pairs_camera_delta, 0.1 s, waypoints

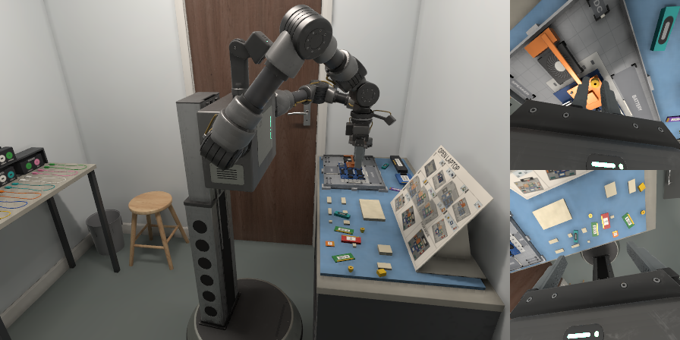R 338 -42 1059, 4 91 40, -27 40 -88, 110. L 543 -61 1687, 4 91 40, 59 30 -75, 22. Base. Camera 1509, -4 -91 -40

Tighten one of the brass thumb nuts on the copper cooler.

R: position x=+0 y=+0 z=+0 | L: position x=+0 y=-1 z=+0 rotation rx=+1.7 ry=+37.9 rz=+16.7 grip=-10 | base forward=+0 left=+0 turn_left=+0.0
